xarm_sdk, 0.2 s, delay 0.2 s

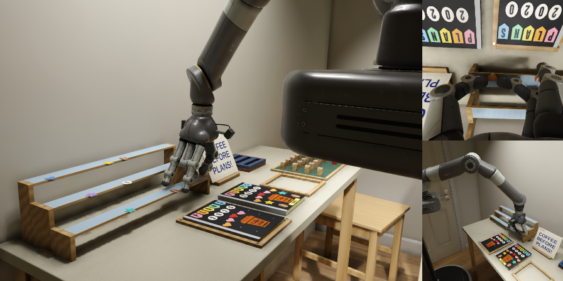R 692 -261 73, 5 1 -100, -17 98 0, 16, tips 0 -21 158, 30 99 175, 0 18 160, -30 109 170. Base. Camera -62 492 399, 67 -71 -21, -73 -69 2
arm.set_servo_cartesian([691.8, -260.6, 73.2, 179.8, 3.0, -170.0])
arm.set_gripper_position(90)
arm.move_thumb(0.0, -21.3, 158.1)
arm.move_index(30.3, 99.4, 174.9)
arm.move_middle(0.0, 18.2, 159.7)
arm.move_ring(-30.3, 108.5, 170.0)
base.move(0.0, 0.0, 0.0)

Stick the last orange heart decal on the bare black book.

arm.set_servo_cartesian([620.0, -264.8, 79.6, 179.0, 2.4, -170.5])
arm.set_gripper_position(10)
arm.move_thumb(0.0, -18.8, 156.5)
arm.move_index(30.3, 104.2, 171.7)
arm.move_middle(0.0, 15.2, 158.7)
arm.move_ring(-30.3, 113.1, 166.5)
base.move(0.1, 0.0, 0.0)
